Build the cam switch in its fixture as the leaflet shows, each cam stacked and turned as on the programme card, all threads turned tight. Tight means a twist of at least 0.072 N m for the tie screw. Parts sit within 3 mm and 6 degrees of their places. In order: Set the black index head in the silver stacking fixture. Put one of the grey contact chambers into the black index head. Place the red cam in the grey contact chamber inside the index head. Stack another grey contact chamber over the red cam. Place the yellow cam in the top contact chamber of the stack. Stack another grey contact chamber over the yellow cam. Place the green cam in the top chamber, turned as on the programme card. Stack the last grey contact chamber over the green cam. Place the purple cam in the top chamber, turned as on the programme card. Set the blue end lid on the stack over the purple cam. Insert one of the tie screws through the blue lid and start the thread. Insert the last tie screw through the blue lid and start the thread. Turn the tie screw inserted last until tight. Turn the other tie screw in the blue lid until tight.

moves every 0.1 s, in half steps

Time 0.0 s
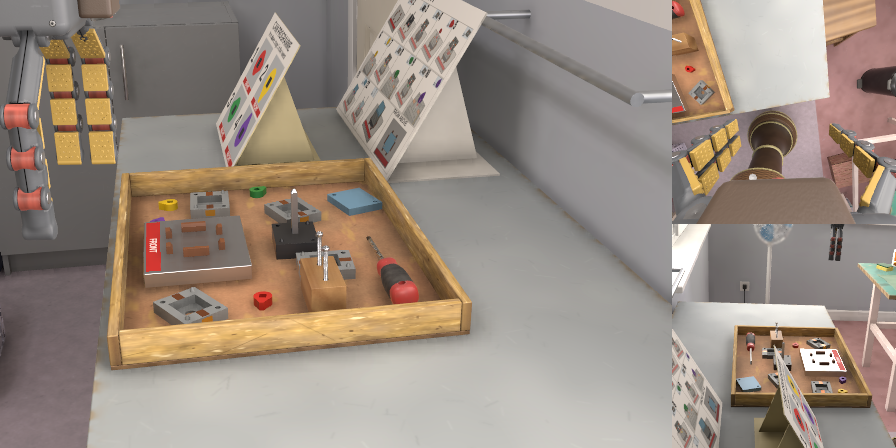C523 R452555398500600500506500400132e382409415

R497496500
B502504500
B508515500
B516530500
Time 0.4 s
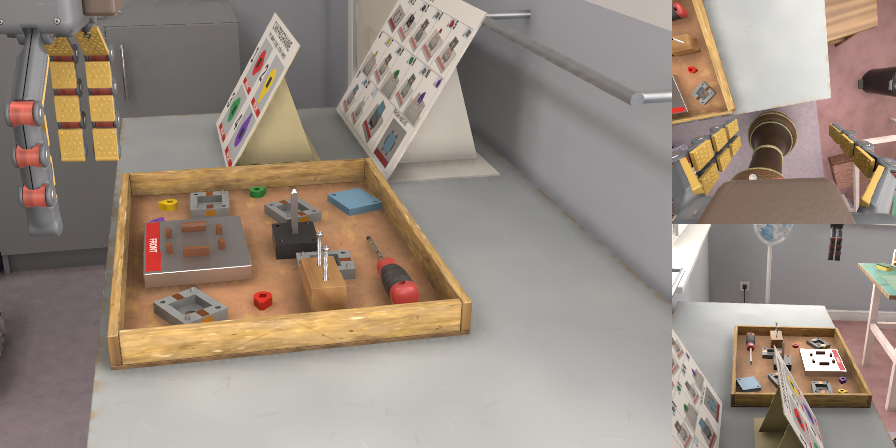C523 R453554400500600500506500400132e383409418

B523542500
B526548500
R500498506 B526547500
B523540500
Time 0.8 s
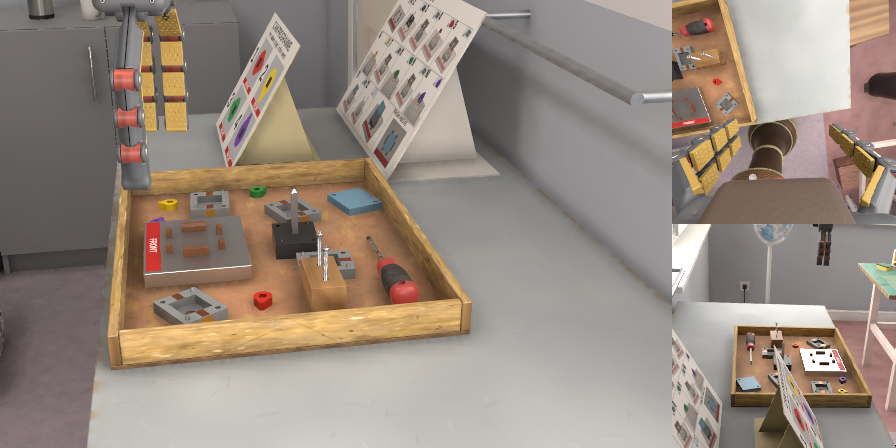C523 R464555422500600499506499400132e392409436

B516528500
B507514500
hold
hold
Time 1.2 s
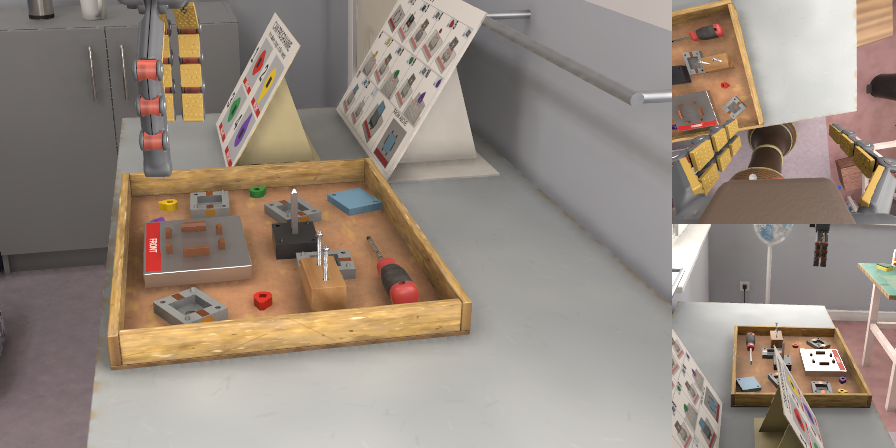C523 R465554426500600500506500400132e395409443

hold
hold
hold
hold
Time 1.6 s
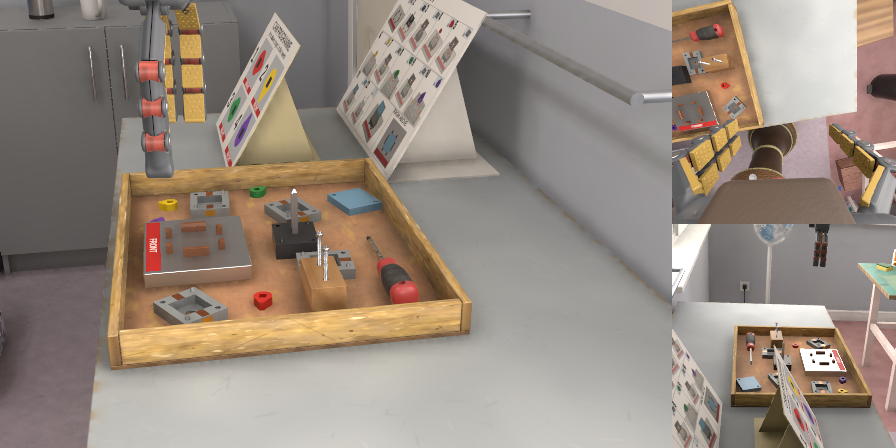C523 R466555426500600500506500400132e396409444

hold
hold
hold
hold
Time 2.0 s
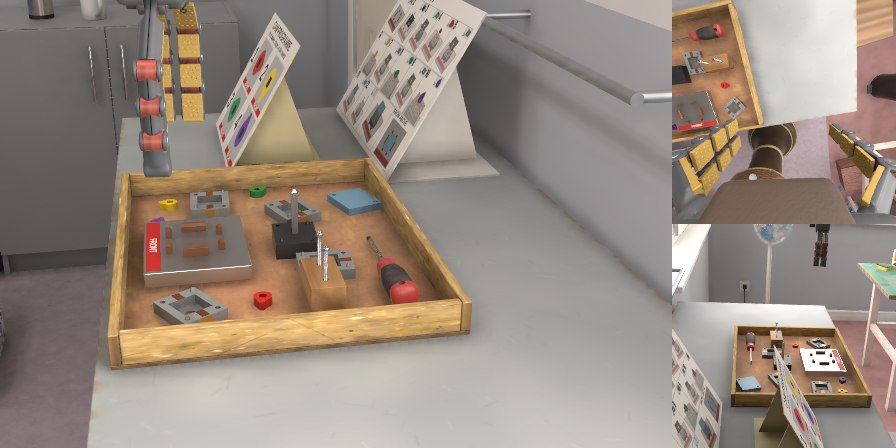C523 R465555426500600500506500400132e395409444

R501498513500510500460
R504498529500520500460
R511496554500538500460
R516498579500554500500
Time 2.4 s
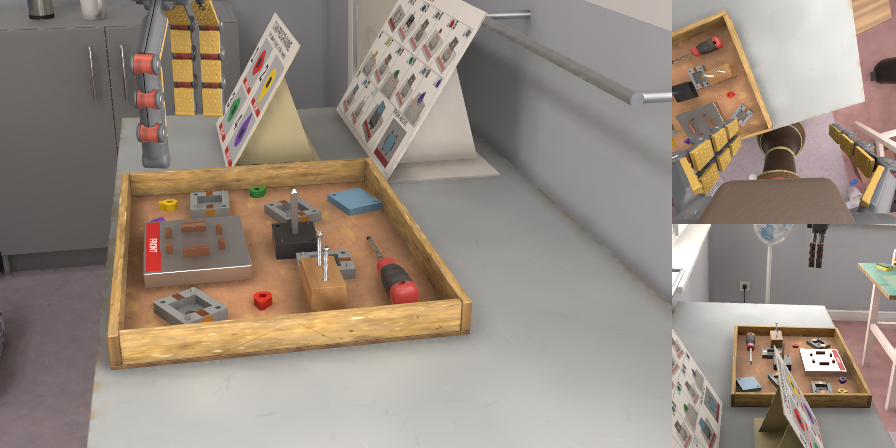C523 R467555433500600500486500401132e396409446

R522508606500564500500
R524522623500566500500
R527540631501566499460
R529552632501566499460
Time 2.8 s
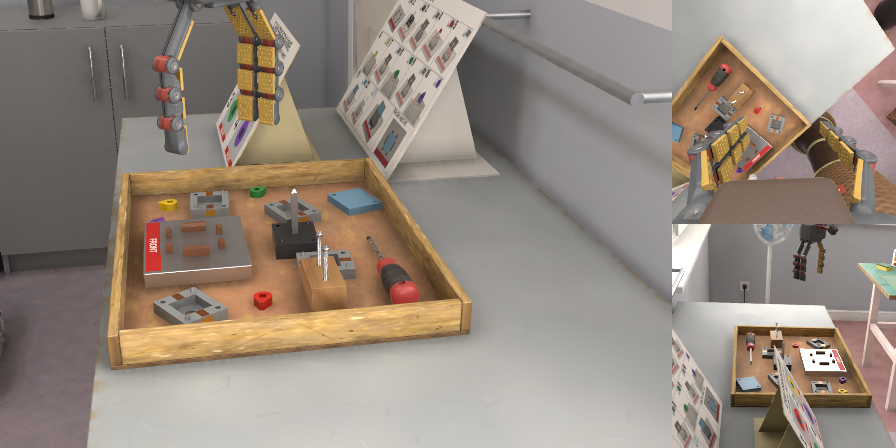C523 R473561458500600499442499418106e402412456

R527560631501568499460
R527560631503568497500
R527562631503568497500
R527560631503566497500
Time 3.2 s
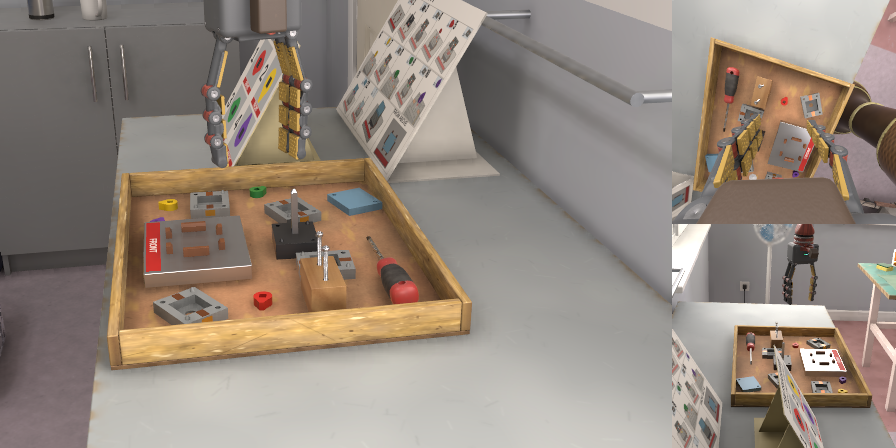C523 R479574485499600498411499455071e412422470

R526562629503560497500
R528560625503550497500
R524560612503532497500
R521554593503516497500
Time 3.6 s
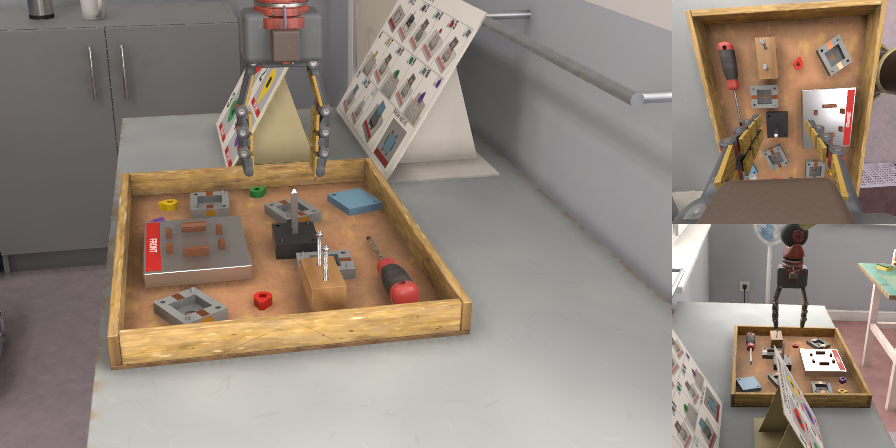C523 R484587510500600498401499484071e421435486

R513540563
R508522539
R503508516
hold
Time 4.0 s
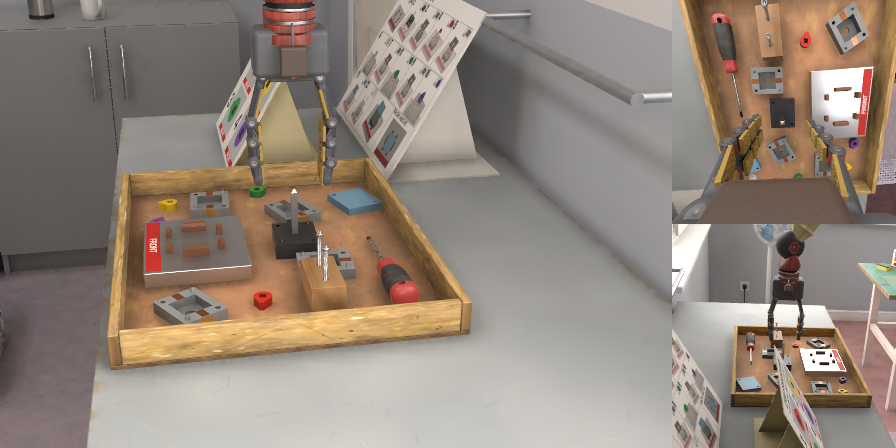C523 R486592518500600499401500485071e424441492

hold
hold
hold
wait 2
R497492497
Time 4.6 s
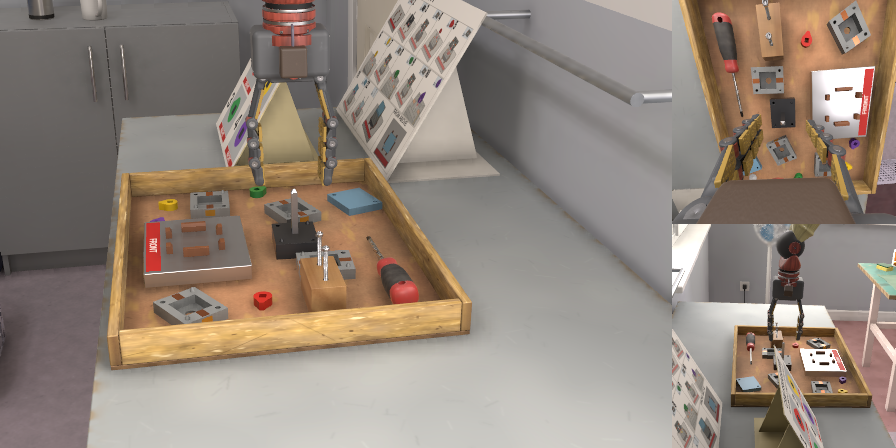C523 R486592518500600500401500484071e424441492

hold
hold
hold
hold
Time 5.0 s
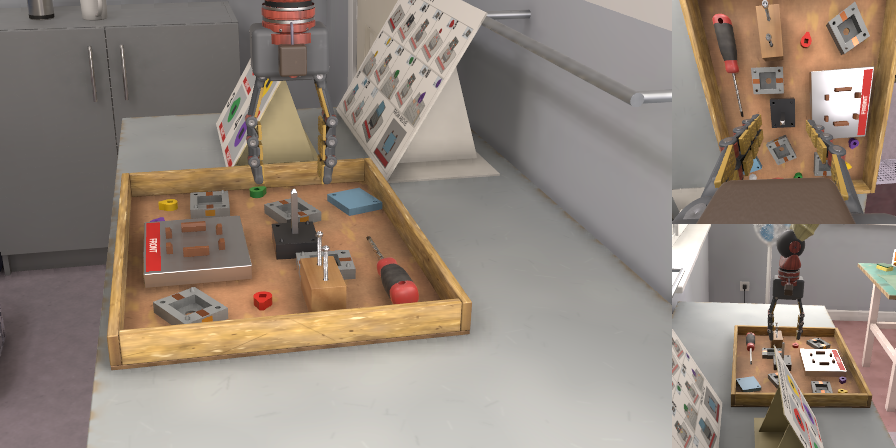C523 R486591518500600500401500484071e423441491

R497502497501500501500
R497512497
R499526499
R500538500
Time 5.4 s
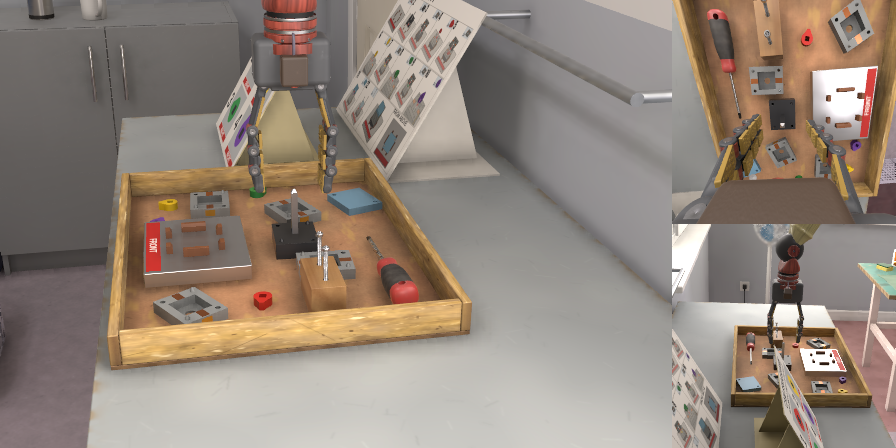C523 R486595518500600500401500485071e425443492

R499550499
R499558499
R499556499
R499546499
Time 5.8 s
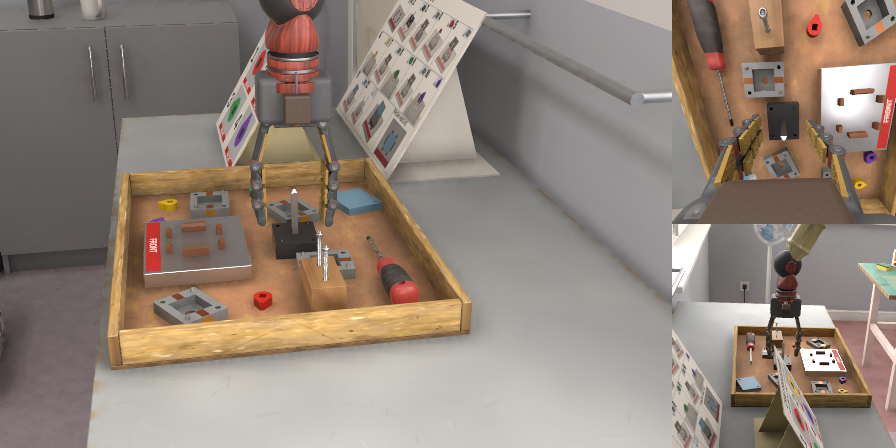C523 R487607518499600500401499484071e429452494

R497530497
R497518497
hold
hold
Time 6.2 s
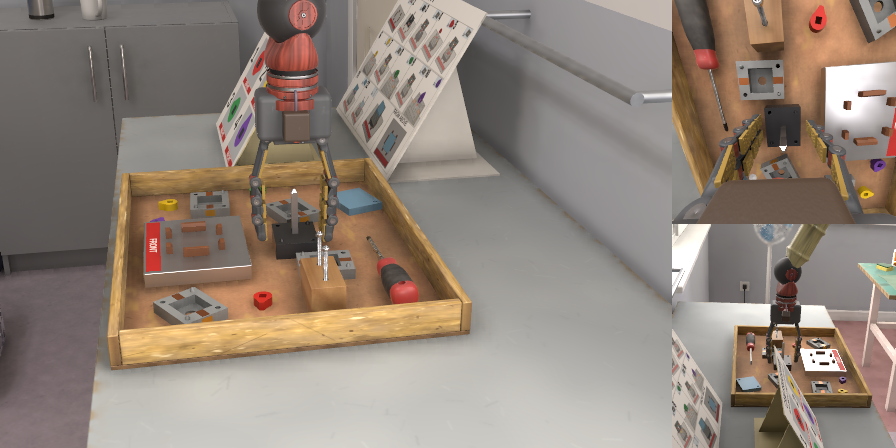C523 R487611518500600500401500484071e431456494

R499496499500502500500
hold
hold
R499496499500500500476
hold
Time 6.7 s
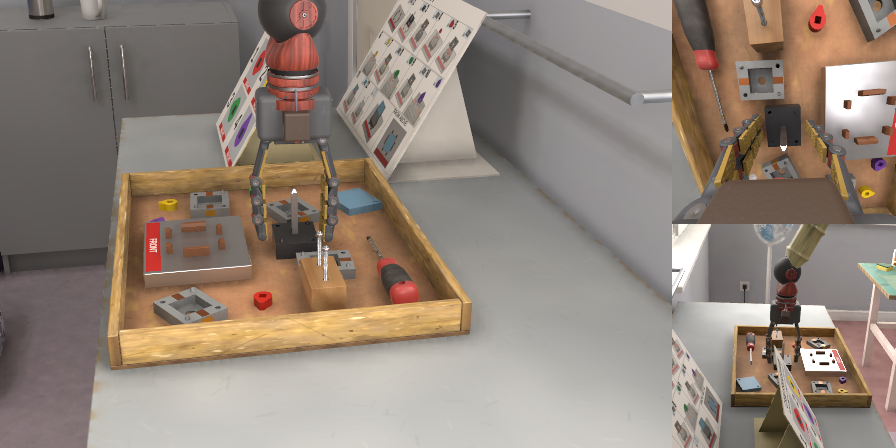C523 R487611518499600500401499485071e431456494

hold
hold
hold
hold
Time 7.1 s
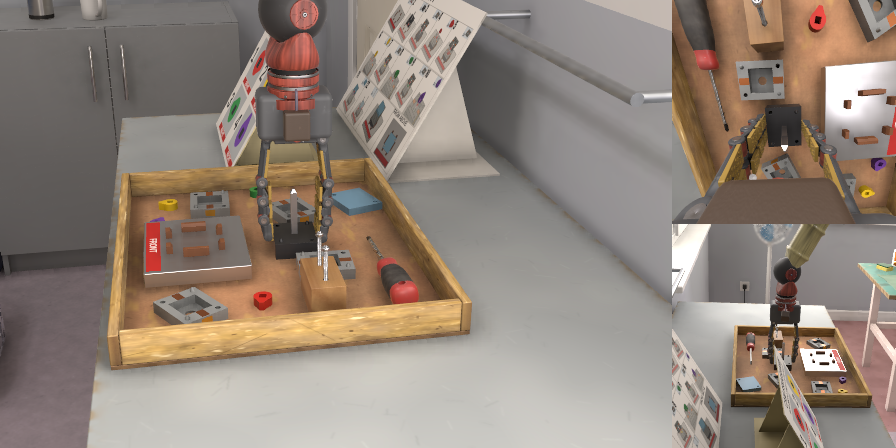C523 R487611518499600500401499485056e431456494

hold
hold
R496494498
R496484498
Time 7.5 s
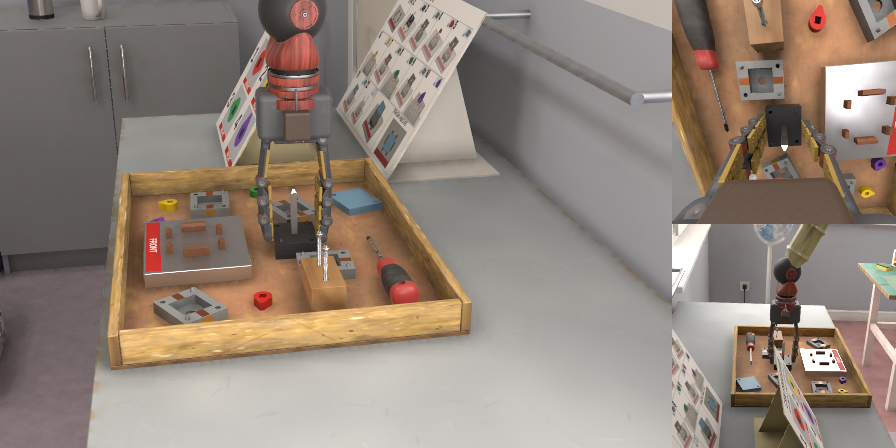C523 R487611518499600500401499485055e431456494

R496470498
R488452495500498497500
R472444493
R448456487500498500500
